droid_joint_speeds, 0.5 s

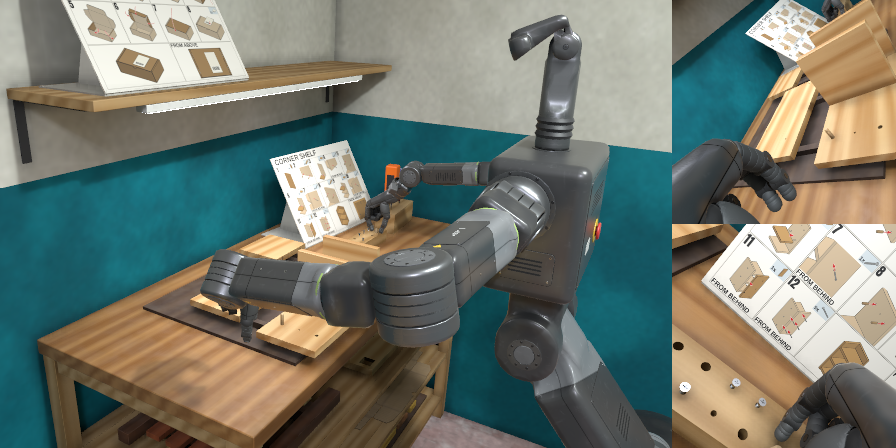R joints 54 60 -59 68 70 -45 6, 570 -478 52, 0 0 -100, 100 0 0, 8, tips 15 30 125, 15 63 125, 6 43 74, -10 40 66, -21 39 59. L joints 28 90 -40 99 138 -48 -71, 405 393 164, 15 -21 -97, -55 79 -26, 39, tips 15 -20 124, 24 -74 125, 6 -74 125, -10 -40 65, -21 -39 59. Torso joints 315. Base. Camera -175 1117 689, 46 -82 -34, -87 -50 3

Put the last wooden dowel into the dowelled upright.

[0.00, 0.00, 0.00, 0.00, 0.00, 0.00, 0.00, 1.00, 0.000, 0.017, 0.000, 0.002, -0.013, 0.001, 0.000, 0.000, 0.000, 0.000, 0.000, 0.000, 0.000, 0.000, 0.000, 0.00, 0.00, 0.00, 0.00, 0.00, 0.00, 0.00, 0.60, 0.000, 0.000, 0.000, 0.000, 0.000, 0.000, 0.000, 0.000, 0.000, 0.000, 0.000, 0.000, 0.000, 0.000, 0.000, 0.000, 0.000, 0.000, 0.000]
